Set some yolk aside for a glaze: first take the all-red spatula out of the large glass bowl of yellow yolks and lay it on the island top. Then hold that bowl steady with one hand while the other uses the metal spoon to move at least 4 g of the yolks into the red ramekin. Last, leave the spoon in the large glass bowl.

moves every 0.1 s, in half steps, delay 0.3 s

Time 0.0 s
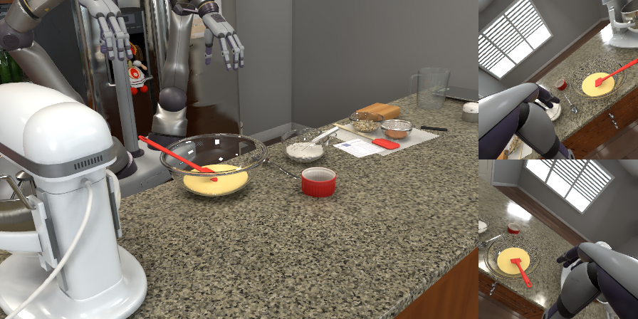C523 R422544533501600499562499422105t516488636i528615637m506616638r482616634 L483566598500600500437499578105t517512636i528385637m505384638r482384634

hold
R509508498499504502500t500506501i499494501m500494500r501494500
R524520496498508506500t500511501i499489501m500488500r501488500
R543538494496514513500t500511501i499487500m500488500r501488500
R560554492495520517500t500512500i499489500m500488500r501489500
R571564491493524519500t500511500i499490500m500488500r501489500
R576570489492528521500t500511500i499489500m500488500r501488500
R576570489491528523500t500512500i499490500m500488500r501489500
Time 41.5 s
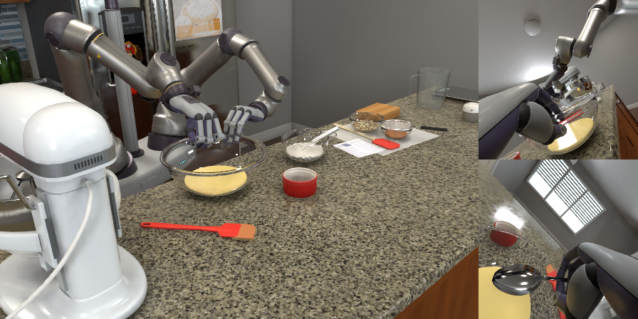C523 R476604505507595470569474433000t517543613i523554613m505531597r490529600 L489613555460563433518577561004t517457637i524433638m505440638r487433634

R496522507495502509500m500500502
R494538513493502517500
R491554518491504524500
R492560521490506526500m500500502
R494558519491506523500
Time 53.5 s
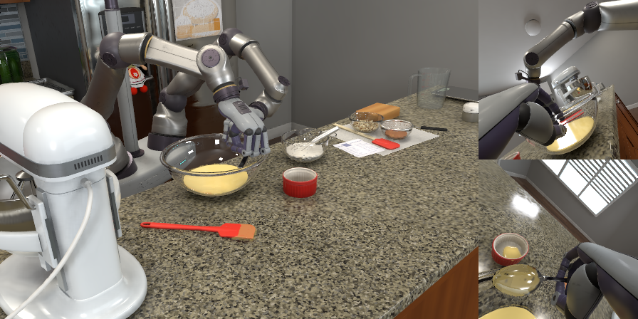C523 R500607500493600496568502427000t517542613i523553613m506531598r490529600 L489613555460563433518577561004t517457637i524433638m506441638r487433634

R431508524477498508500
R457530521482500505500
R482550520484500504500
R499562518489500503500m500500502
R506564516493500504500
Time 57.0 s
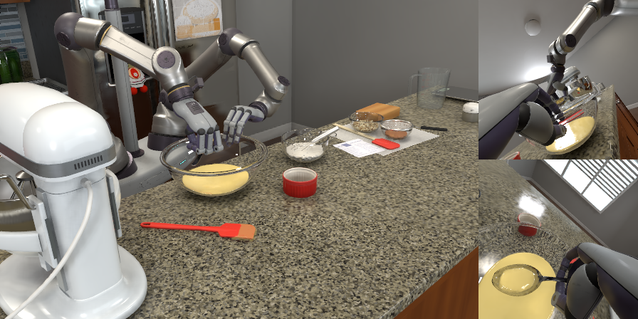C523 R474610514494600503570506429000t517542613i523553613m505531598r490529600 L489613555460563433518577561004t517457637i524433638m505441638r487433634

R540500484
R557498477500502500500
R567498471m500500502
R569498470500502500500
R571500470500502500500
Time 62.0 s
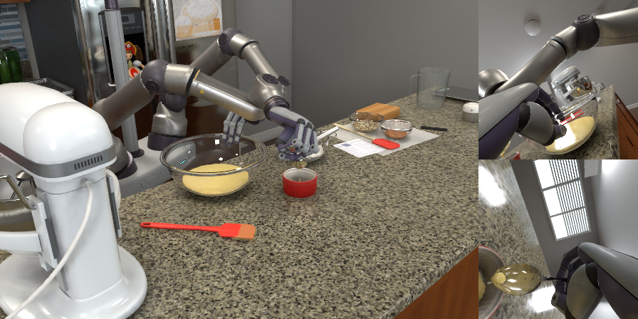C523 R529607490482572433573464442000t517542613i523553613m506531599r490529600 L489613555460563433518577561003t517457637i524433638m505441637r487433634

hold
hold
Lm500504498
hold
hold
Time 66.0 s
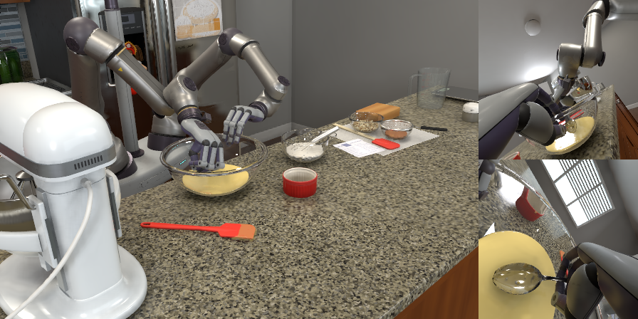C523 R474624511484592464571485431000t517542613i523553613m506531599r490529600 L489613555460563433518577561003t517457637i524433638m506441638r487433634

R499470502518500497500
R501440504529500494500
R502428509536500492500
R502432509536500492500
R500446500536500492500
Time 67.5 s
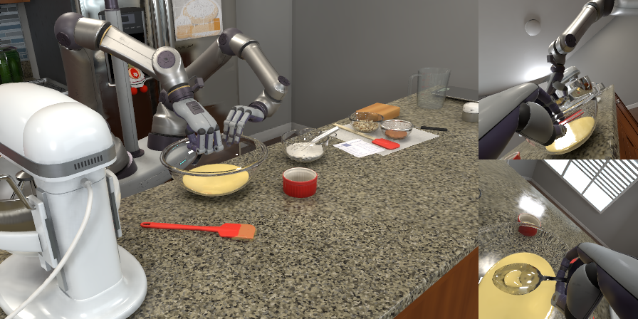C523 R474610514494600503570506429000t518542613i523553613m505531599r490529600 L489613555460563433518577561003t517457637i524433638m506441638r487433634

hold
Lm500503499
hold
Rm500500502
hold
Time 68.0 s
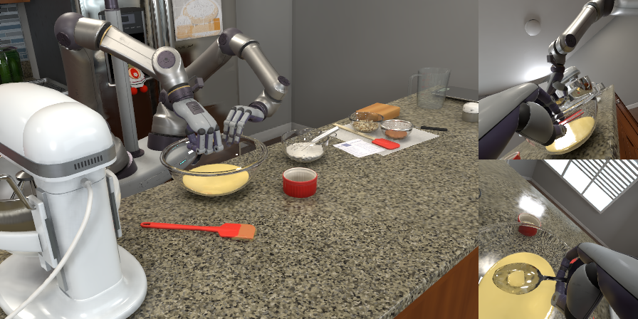C523 R474610514494600503570506429000t518542613i523553613m505531599r490529600 L489613555460563433518577561003t517457637i524433638m505441638r487433634

hold
hold
R499504498496500501500
R497508495489498503500
R498512493480498505500
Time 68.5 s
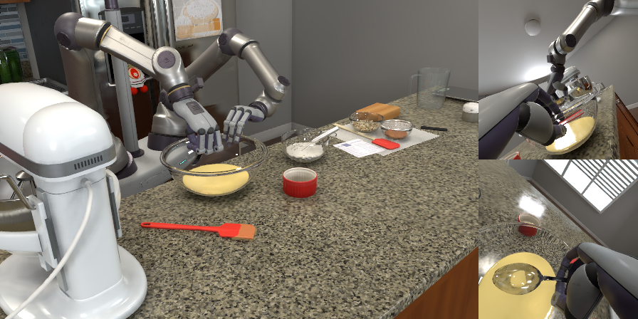C523 R474610514494600503570506429000t518542613i523553613m506531599r490529600 L489613555460563433518577561004t517457637i524433638m505440638r487433634

R498518491473498507500
R500522492471498508500
R500522494469498508500
R499520496469498508500
R501520498471496506500
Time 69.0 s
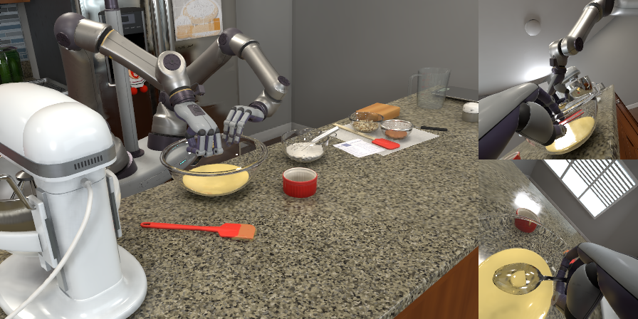C523 R474612513491599492571500429000t518542613i523553613m506531599r490529600 L489613555460563433518577561004t517457637i524433638m505440638r487433634

R502526501480496505500
R501532504491498502500
R502536507
R502538507502500501500m500499501
R504538507504500499500
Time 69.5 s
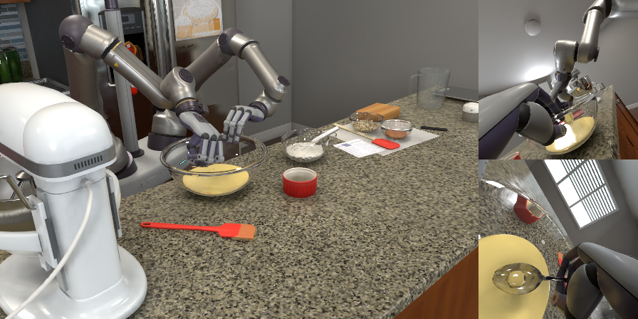C523 R473618510485592465573487433000t518542613i523553613m505531599r490529600 L489613555460563433518577561004t517457637i524433638m505440638r487433634

R502530507
R501518504
R499500502504500499500
R499464502516500496500m500500502
R501430504529500494500
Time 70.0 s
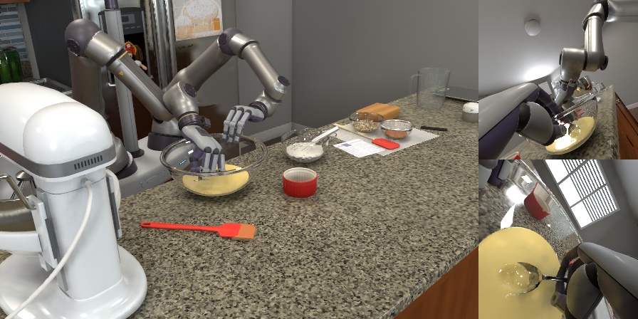C523 R474629512485592465573486433000t518542613i523553613m505531599r490529600 L489613555460563433518577561004t517457637i524433638m506440638r487433634

R502422509536500492500
R502430509536500492500
R499450502535500493500
R497470495533500493500
R497488495520500495500
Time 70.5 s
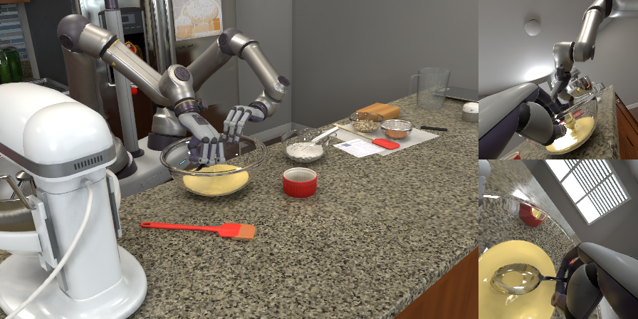C523 R474618514489598482573496431000t518542613i523553613m505531599r490529600 L489613555460563433518577561004t517457637i524433638m506440638r487433634

R499496498
hold
R500500500
hold
hold
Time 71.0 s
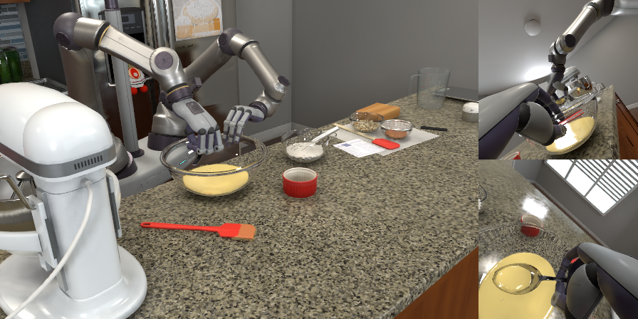C523 R474610514494600503573506432000t518542613i523553613m506531599r490529600 L489613555460563433518577561004t517457636i524433638m505440638r487433634

hold
hold
hold
hold
hold
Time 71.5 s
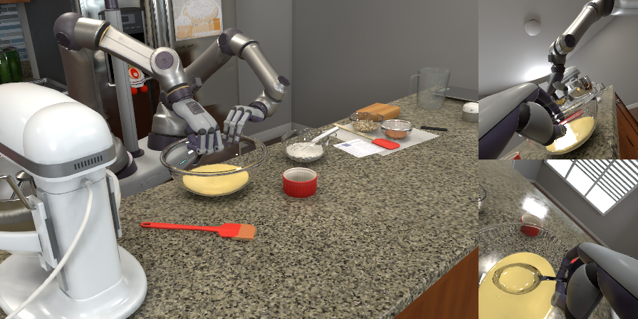C523 R474610514494600503573506432000t518542613i523553613m506531599r490529600 L489613555460563433518577561004t517457636i524433638m506440638r487433634

hold
hold
hold
hold
hold
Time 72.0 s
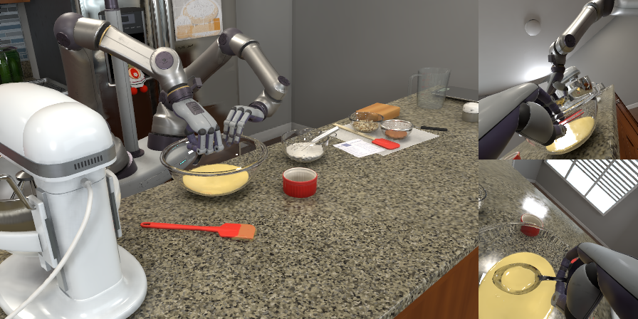C523 R474610514494600503573506432000t518542613i523553613m506531599r490529600 L489613555460563433518577561004t517457636i524433638m505440638r487433634

hold
hold
hold
hold
hold
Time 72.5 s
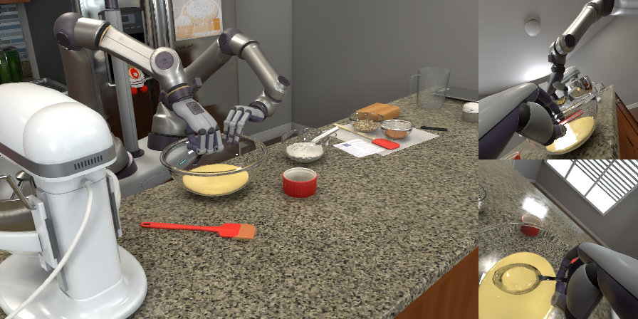C523 R474610514494600503573506432000t518542613i523553613m505531599r490529600 L489613555460563433518577561004t517457636i524433638m505440638r487433634

Lt500493498m500504498
hold
hold
hold
hold
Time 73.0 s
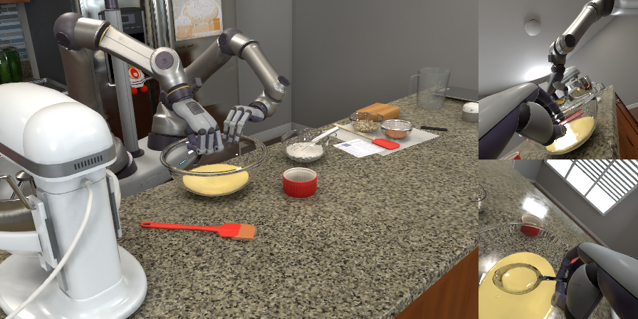C523 R474610514494600503573506432000t518542613i523553613m505531599r490529600 L489613555460563433518577561004t517457637i524433638m506440638r487433634

hold
hold
hold
hold
R514500494
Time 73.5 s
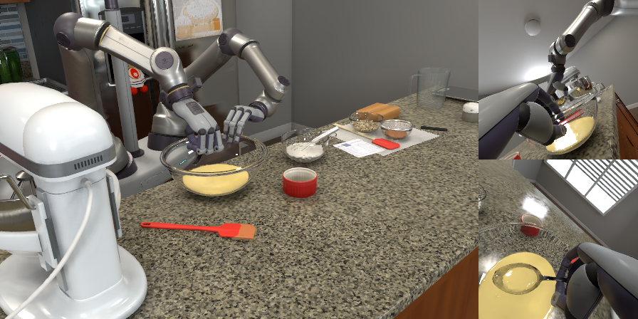C523 R474610514494600503573506432000t518542613i523553613m506531599r490529600 L489613555460563433518577561004t517457637i524433638m506440638r487433634

R531500488
R549500481500502500500
R562498474
R569498470500502500500m500499501
R571498470
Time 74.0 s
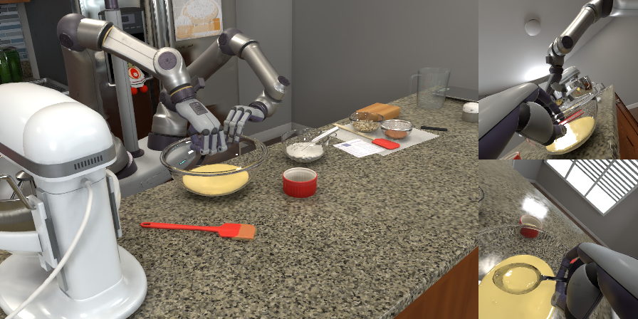C523 R477610513494600503573507432000t518542613i523553613m505531599r490529600 L489613555460563433518577561004t517457637i524433638m506440638r487433634

R571498470500502500500
R571498469
R571498469498502499500
R571500470498504499500m500500502
R569506470
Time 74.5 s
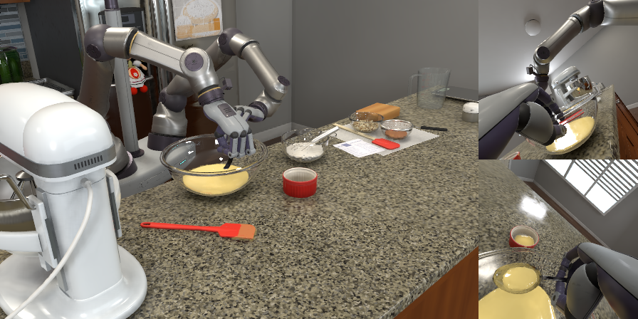C523 R496610505494600504571507430000t518542613i523553613m505531599r490529600 L489613555460563433518577561004t517457637i524433638m505440638r487433634

R567514471498504499500
R556532472496506499500
R545548475496506501500
R538554476494506500500
R538548478489506501500
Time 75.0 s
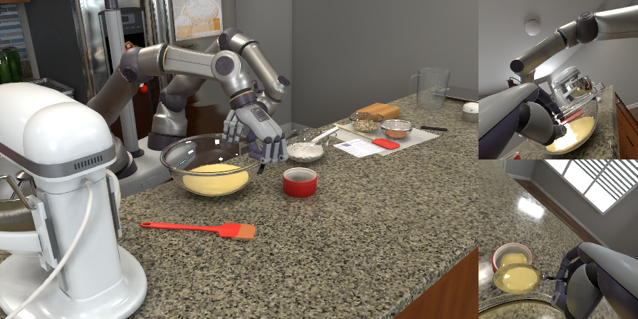C523 R514611497494600503569507428000t518542613i523553613m506531599r490529600 L489613555460563433518577561004t517457637i524433638m505440638r487433634

R528520481480504505500
R520494489471500508500
R517478492466496511500
R516478494464496510500
R515478498464496510500
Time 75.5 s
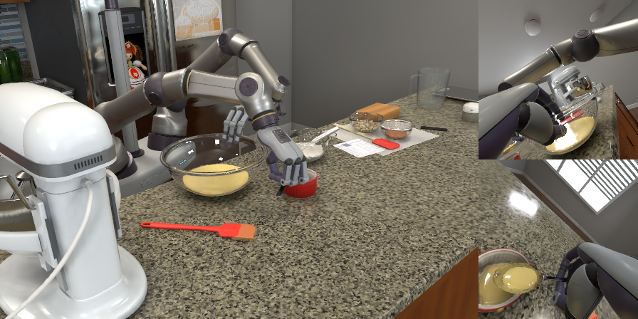C523 R524623490491599495565502424000t518542613i523554613m506531599r490529600 L489613555460563433518577561004t517457637i524433638m506440638r487433634

R510474501464496508500
R507472504465494507500
R504470507465492507500
R505472510467494507500
R505474512467494507500
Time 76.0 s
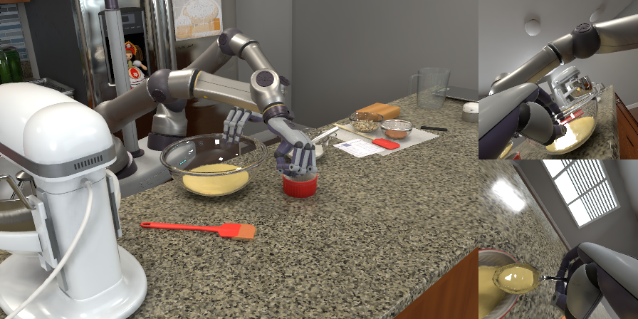C523 R528617488483591462569484429000t518542613i523553613m505531599r490529600 L489613555460563433518577561004t517457637i524433638m505440638r487433634

R502478509474494505500
R500484506482496503500
R501494502
R502498501498500501500
R500500500
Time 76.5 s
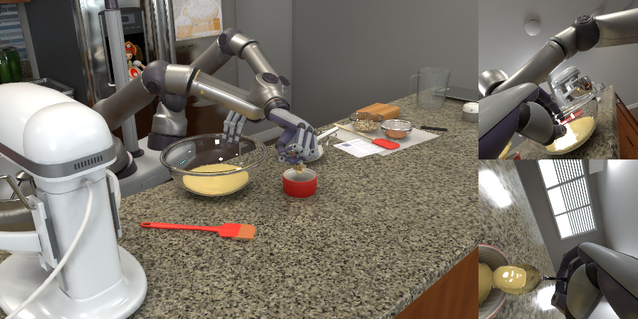C523 R529609490481576437574469440000t518542613i523553613m505531599r490529600 L489613555460563433518577561004t517457637i524433638m506440638r487433634

hold
hold
hold
hold
hold
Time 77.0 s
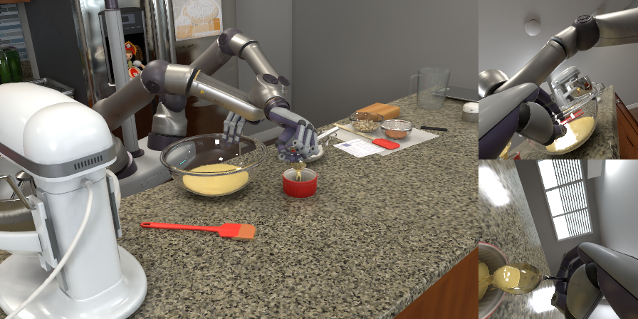C523 R529608490480572433575467443000t518542613i523553613m505531599r490529600 L489613555460563433518577561004t517457637i524433638m506440638r487433634

hold
hold
hold
hold
hold
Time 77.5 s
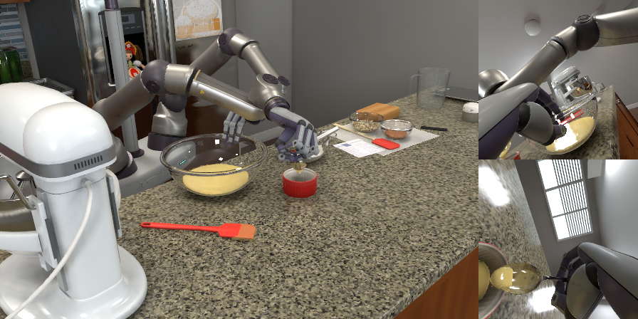C523 R529608490480572433575467443000t518542613i523553613m506531599r490529600 L489613555460563433518577561004t517457637i524433638m505440638r487433634

hold
hold
hold
hold
Rm500499501
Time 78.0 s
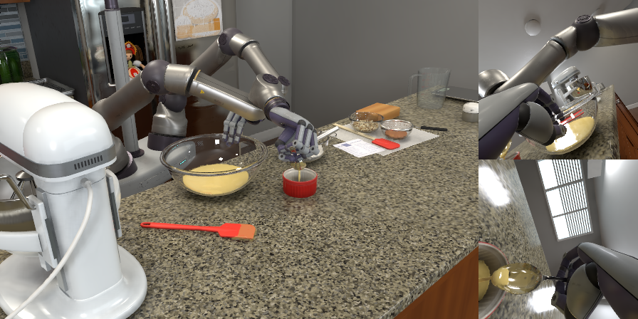C523 R529608490480572433575467443000t518542613i523553613m505531599r490529600 L489613555460563433518577561004t517457637i524433638m505440638r487433634

hold
hold
hold
hold
Rm500500502
